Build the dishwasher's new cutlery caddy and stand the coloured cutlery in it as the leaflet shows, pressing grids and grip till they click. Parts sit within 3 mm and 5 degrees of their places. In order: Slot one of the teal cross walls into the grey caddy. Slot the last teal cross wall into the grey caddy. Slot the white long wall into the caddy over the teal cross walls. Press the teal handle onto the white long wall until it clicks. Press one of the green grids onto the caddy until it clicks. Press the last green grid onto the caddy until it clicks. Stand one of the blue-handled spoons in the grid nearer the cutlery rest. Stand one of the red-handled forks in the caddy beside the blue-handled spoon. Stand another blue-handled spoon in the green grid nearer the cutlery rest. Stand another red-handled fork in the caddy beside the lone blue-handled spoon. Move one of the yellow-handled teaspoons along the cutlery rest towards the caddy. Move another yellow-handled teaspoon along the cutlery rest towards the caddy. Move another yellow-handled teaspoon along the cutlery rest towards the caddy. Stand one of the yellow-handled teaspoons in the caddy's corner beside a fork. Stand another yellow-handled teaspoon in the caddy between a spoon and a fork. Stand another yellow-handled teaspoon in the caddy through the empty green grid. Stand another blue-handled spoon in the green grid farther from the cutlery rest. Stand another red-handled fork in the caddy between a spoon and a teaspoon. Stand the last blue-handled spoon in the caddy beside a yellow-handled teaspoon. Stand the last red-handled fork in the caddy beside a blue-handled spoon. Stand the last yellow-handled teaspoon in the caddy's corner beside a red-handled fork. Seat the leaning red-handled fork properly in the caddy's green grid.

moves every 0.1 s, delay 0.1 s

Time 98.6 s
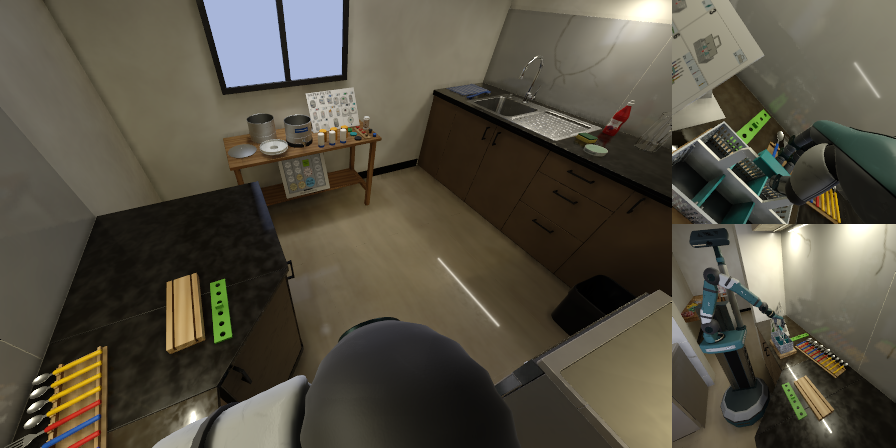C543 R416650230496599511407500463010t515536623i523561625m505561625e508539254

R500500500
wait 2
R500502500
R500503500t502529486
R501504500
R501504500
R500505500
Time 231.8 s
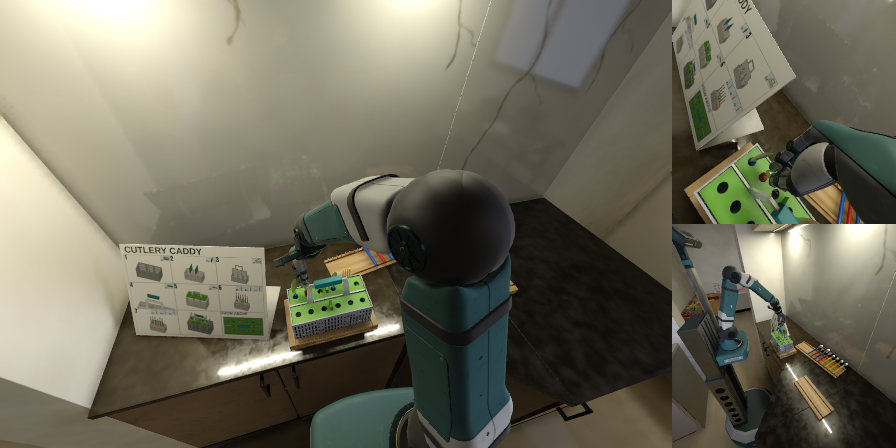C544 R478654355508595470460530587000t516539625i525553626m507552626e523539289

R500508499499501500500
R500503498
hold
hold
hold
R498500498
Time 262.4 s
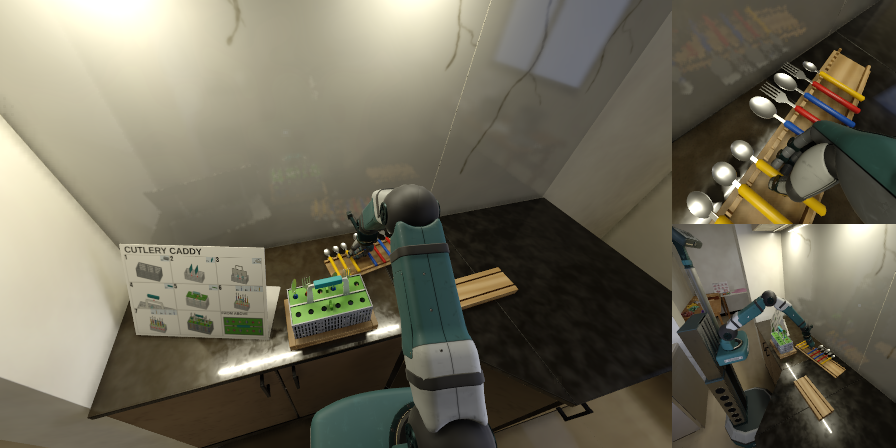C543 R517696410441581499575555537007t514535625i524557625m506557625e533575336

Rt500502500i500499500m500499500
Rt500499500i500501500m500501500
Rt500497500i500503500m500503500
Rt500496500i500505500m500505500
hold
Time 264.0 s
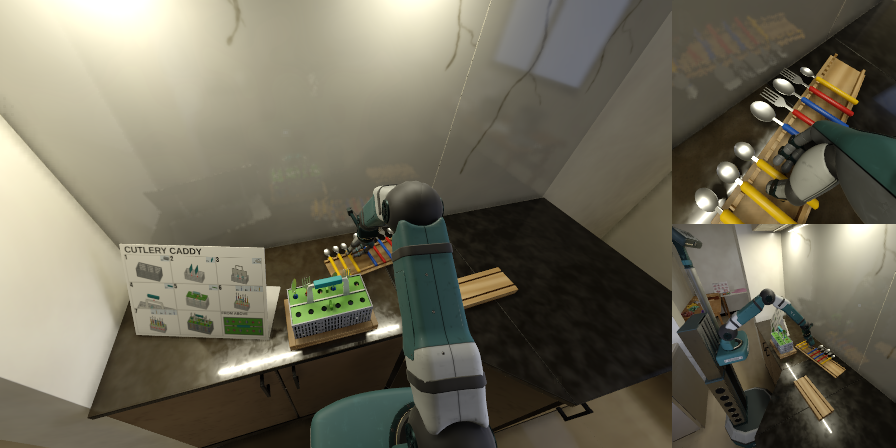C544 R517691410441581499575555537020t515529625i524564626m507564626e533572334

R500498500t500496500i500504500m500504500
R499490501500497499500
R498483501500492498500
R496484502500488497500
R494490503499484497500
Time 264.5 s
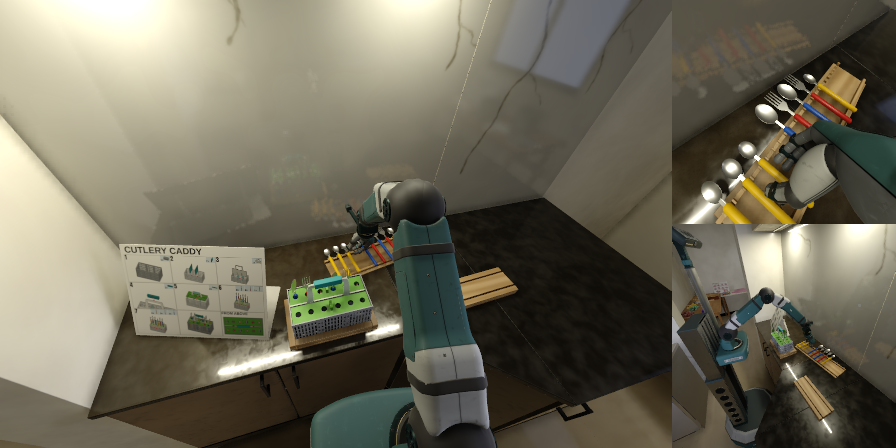C543 R516686411443582493571553546028t515526625i524568626m507568626e533569332

R494495503499483496500
R494497502500482496500
R493498502500482496500
R493498503500482496500
R493499503500482497500
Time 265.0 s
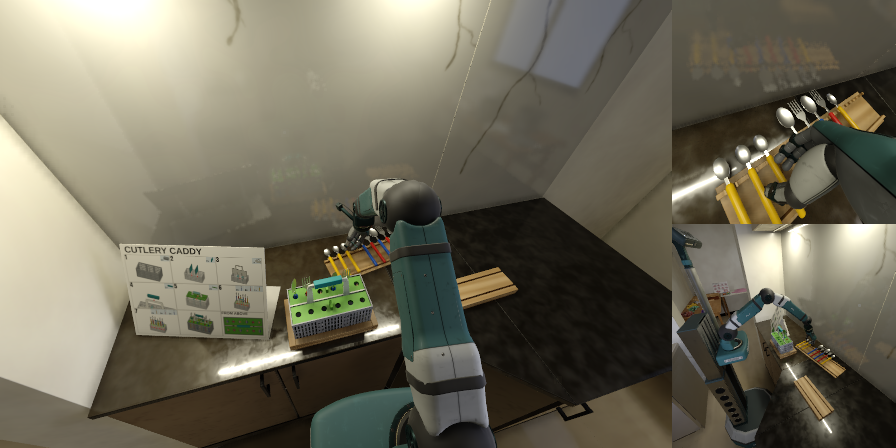C543 R513684411455586475556549567028t515525625i524568626m507568626e532571333

R493499502499482497500
R493499502499482497500
R493499502500482497500
R493498502500482497500
R493498502500482497500
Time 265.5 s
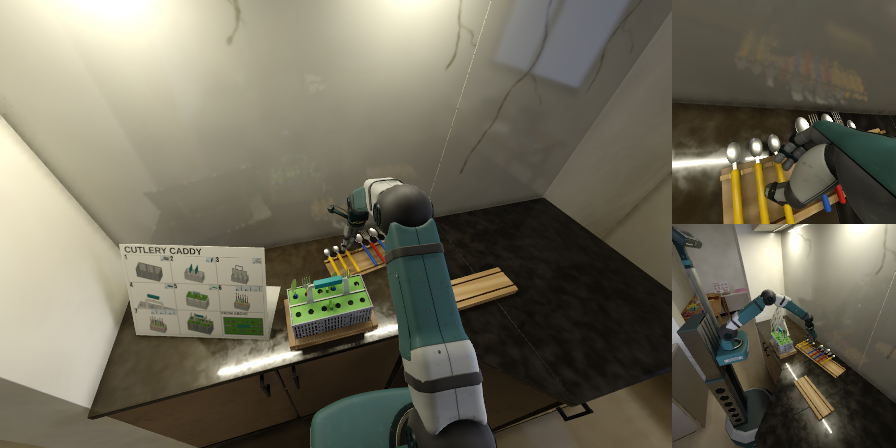C543 R510683412472588461532547582028t515525625i524568626m507568626e529574335

R493498502500482497500
R493498502500483497500
R493498502500483497500
R493498501500482497500
R493499501500482497500
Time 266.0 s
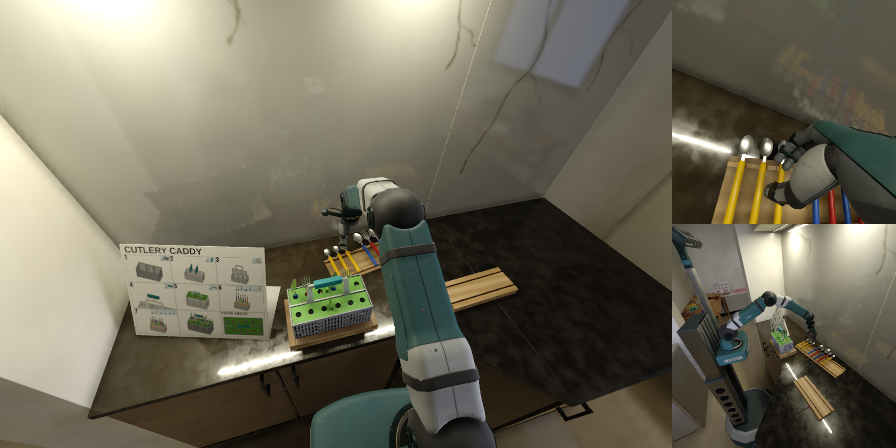C543 R507682413492589455505546589028t515525625i524568626m507568626e527577336

R493499501499482497500
R493498501499482497500
R493498501500482497500
R493499501500482497500
R493499501500482497500
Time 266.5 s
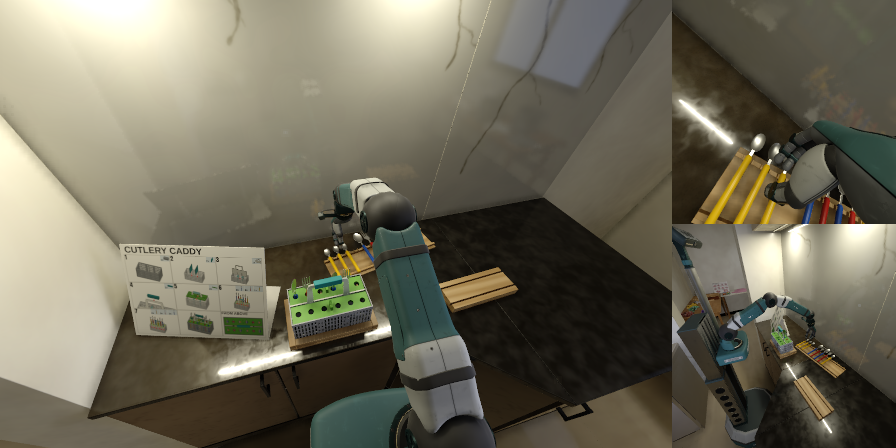C543 R504682413514588455477547585028t515525625i524568626m507568626e524580337

R493499501500482497500
R493500501500482498500
R493500500500482498500
R494500500500484498500
R496500500500490499500
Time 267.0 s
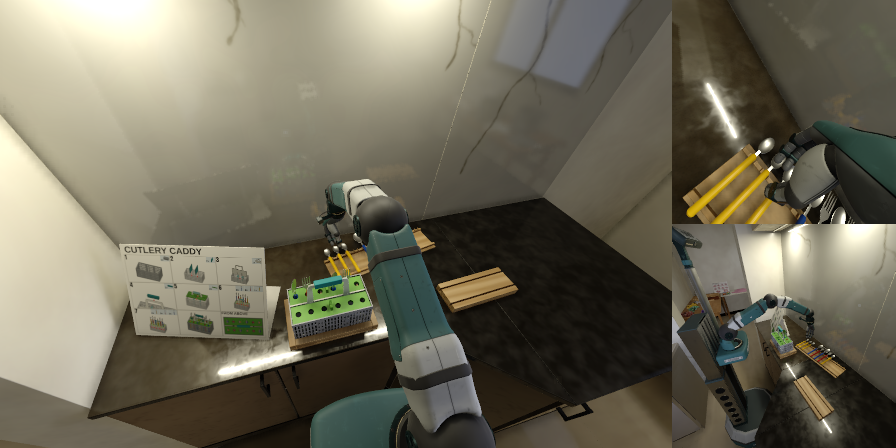C543 R501682414532587463452549573028t515525625i524568626m507568626e521583337

R499500500
hold
hold
R497500500500492499500
R495500500500484498500
R494500500500482498500
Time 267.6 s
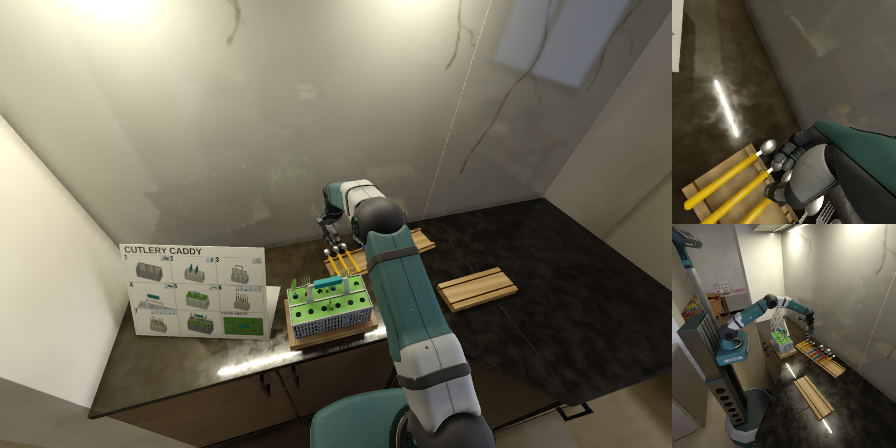C543 R500682414537587467444550567028t515525625i524568626m507568626e520584338

R494500500500482498500
R494500500500482498500
R494501500499482498500
R494501500499482498500
R494500500500482498500
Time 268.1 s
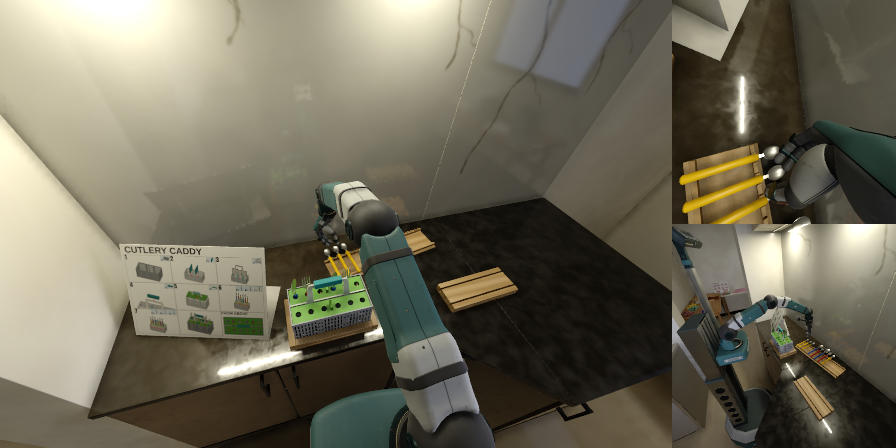C543 R497682415550584482427553544028t515525625i524568626m507568626e517586338

R494500500500482498500
R494500500500482498500
R495500500500482498500
R495500499500482498500
R495500499500482498500
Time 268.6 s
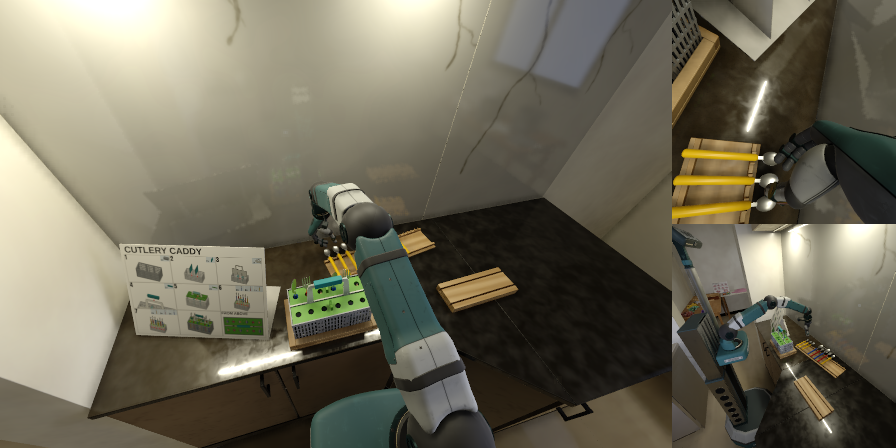C543 R495682416557582501419556517028t515525625i524568626m507568626e515586337

R495500499500482498500
R495500499500482498500
R495500500500482498500
R496501500500482498500
R496503500499482498500
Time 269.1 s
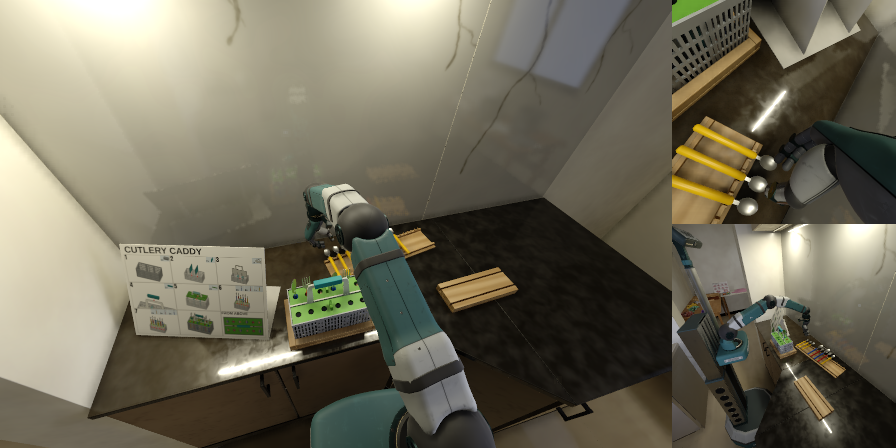C543 R492682416556580521420559488028t515525625i524568626m507568626e513586336

R496506500499484498500
R497509500500487499500
R498512500500492499500
R499513499500496500500
R500508500500498500500
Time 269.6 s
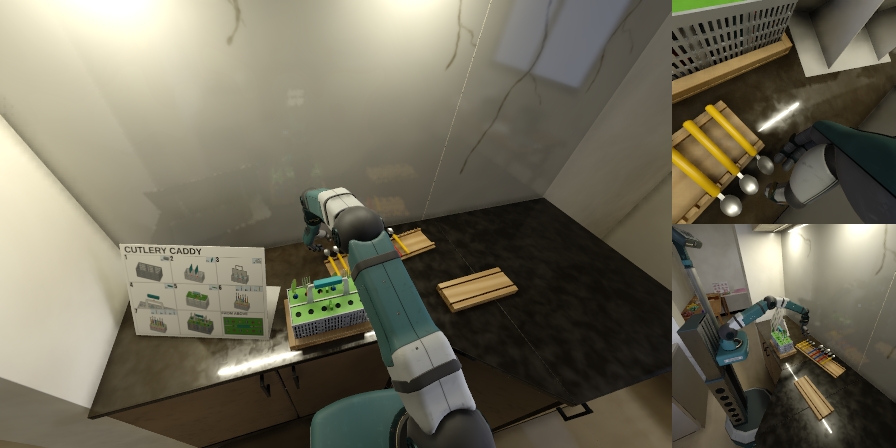C543 R490687417551579533427561469028t515525625i524568626m507568626e511589337

R500502500
R500500500
hold
hold
hold
R500508498
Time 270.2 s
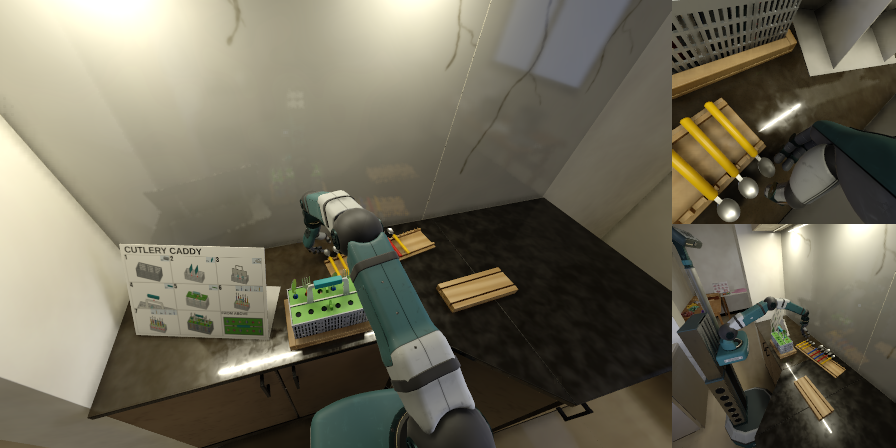C543 R490688417551579534427561468028t515525625i524568626m507568626e511590337

R501516497501501500500
R501518498
R501515500
R502510501500500500500
R502506501
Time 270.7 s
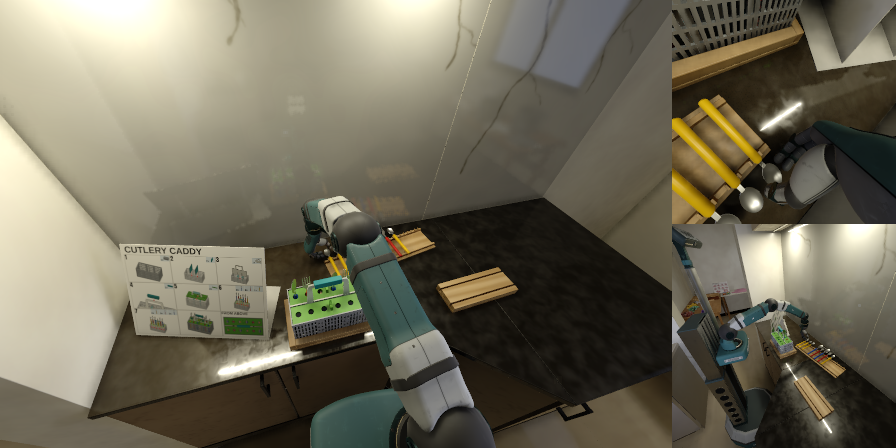C544 R490696416551579534427561469028t515525625i524568626m507568626e511593338

R503503501500501500500
R504501501t500508500i500494500m500494500
R504500501
R503500501i500494500m500494500
Rt500504499m500498499
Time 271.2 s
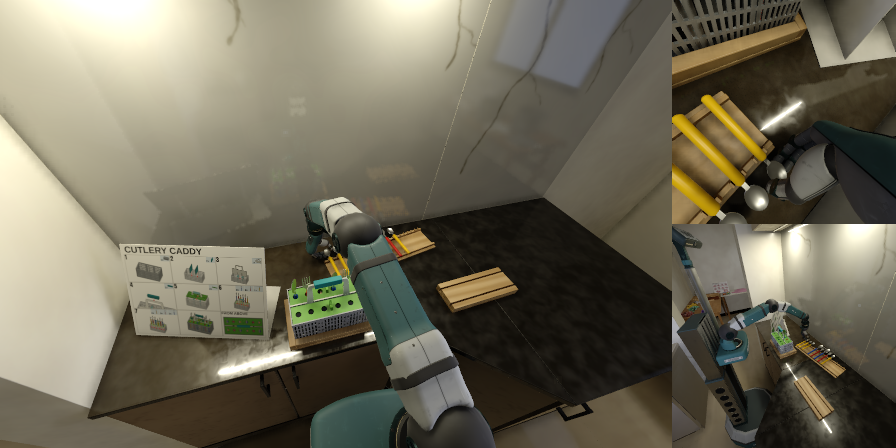C543 R492697417552579533426561470014t515533625i524562626m507562626e512594339

Rt500501500i500498500m500498500
R500499500
R499499500t500499500
R499498500
hold
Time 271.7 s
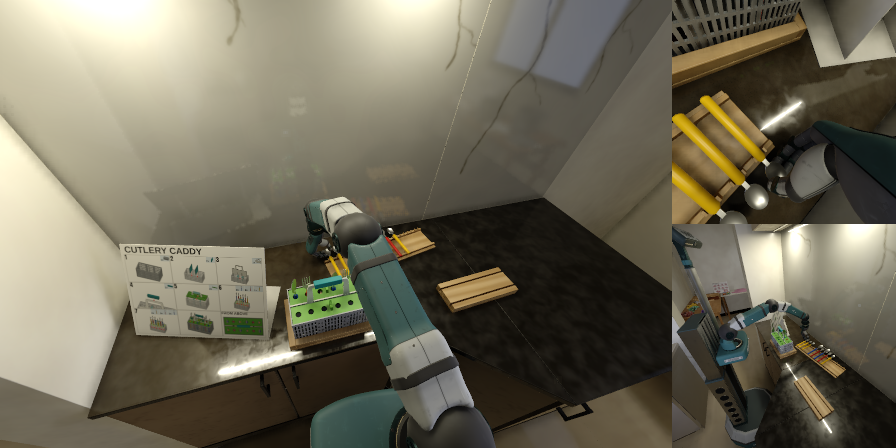C543 R492696417552579533426561470013t515533625i524561626m506561626e512594339

hold
R500500499t500506500i500494500m500494500
hold
Ri500493500m500494500
Rt500505499i499493499m500494499
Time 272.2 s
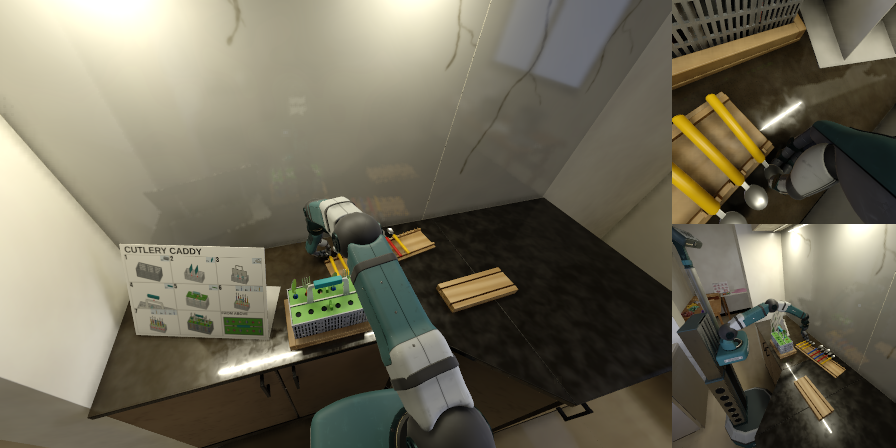C543 R492696417552579533426561470004t515537625i525556626m507556626e511594339

Rt500503499i499497499m500498499
Rt501508497i498496498m500498498
Rt501512496i498495498m499497498
Rt501511496i499495498
Ri499494498
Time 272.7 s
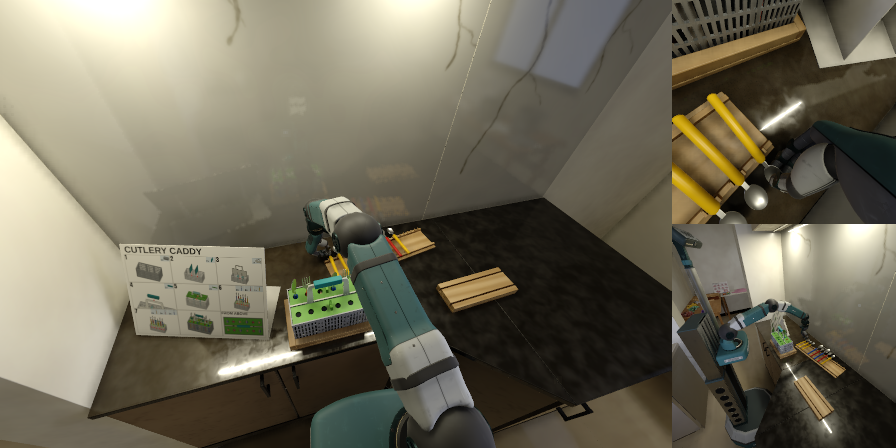C543 R492696417552579533426561470001t515539624i524555626m506554625e511594339

hold
Rm500496498
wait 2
R500501501t501505499i499497499m500498499
R501502501t500501500i500501500m499500500
Rt500498500i500502500m500502500
Rt500496500i500504500m500505500
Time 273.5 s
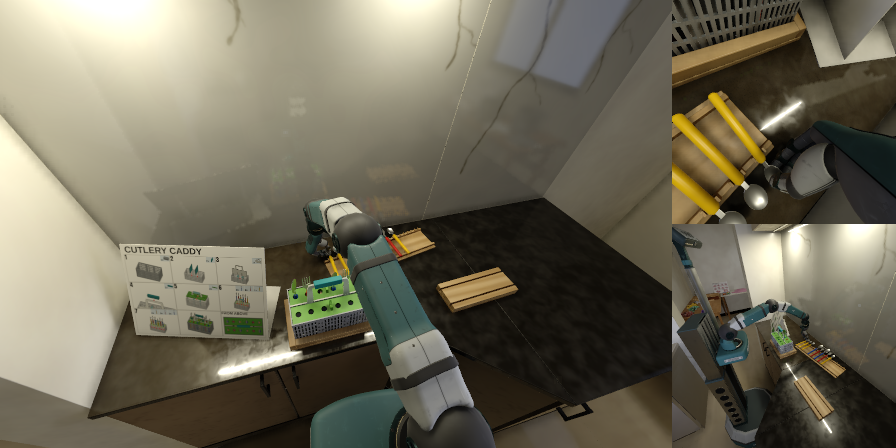C544 R492697417552579533426561470003t515538624i524557626m506555625e512594339

Rt500490500i501511500m500511500
Ri500510499m500510500
Rt500494500i500506499
hold
hold
